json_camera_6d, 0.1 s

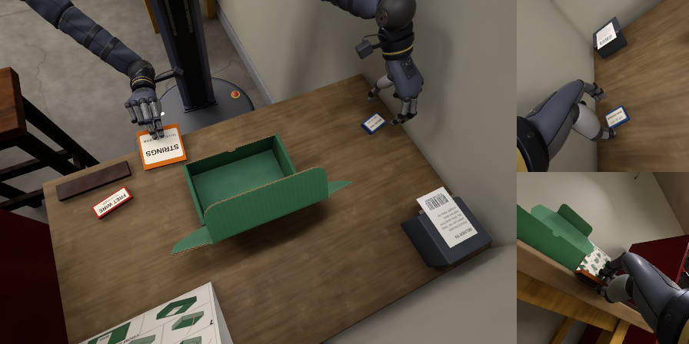R -257 -99 698, 24 97 8, 17 3 -98, 5, tips 15 38 124, 23 58 125, 5 58 125, -10 42 56, -22 42 51. L 319 -160 688, -5 40 92, -63 -72 28, 66, tips 15 -6 124, 24 -87 126, 7 -87 125, -10 -40 66, -21 -39 59. Base. Camera 631, 5 -39 -92
{"right": {"position": [-0.257, -0.099, 0.698], "rotation": [0.954, -0.254, 0.161, 0.175, 0.033, -0.984], "gripper": 0.005, "thumb": [0.015, 0.038, 0.124], "index": [0.023, 0.058, 0.125], "middle": [0.005, 0.058, 0.125], "ring": [-0.010, 0.042, 0.056], "little": [-0.022, 0.042, 0.051]}, "left": {"position": [0.319, -0.160, 0.688], "rotation": [-0.772, 0.565, -0.290, -0.633, -0.721, 0.280], "gripper": 0.066, "thumb": [0.015, -0.006, 0.124], "index": [0.024, -0.087, 0.126], "middle": [0.007, -0.087, 0.125], "ring": [-0.010, -0.040, 0.066], "little": [-0.021, -0.039, 0.059]}, "base": [0.000, 0.000, 0.000]}

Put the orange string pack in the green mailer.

{"right": {"position": [-0.256, -0.103, 0.688], "rotation": [0.954, -0.253, 0.159, 0.173, 0.036, -0.984], "gripper": 0.000, "thumb": [0.017, 0.055, 0.117], "index": [0.022, 0.050, 0.122], "middle": [0.005, 0.048, 0.120], "ring": [-0.011, 0.042, 0.056], "little": [-0.021, 0.041, 0.051]}, "left": {"position": [0.319, -0.160, 0.688], "rotation": [-0.772, 0.565, -0.290, -0.633, -0.721, 0.280], "gripper": 0.066, "thumb": [0.015, -0.006, 0.124], "index": [0.024, -0.087, 0.126], "middle": [0.007, -0.088, 0.125], "ring": [-0.010, -0.040, 0.066], "little": [-0.021, -0.039, 0.059]}, "base": [0.000, 0.000, 0.000]}
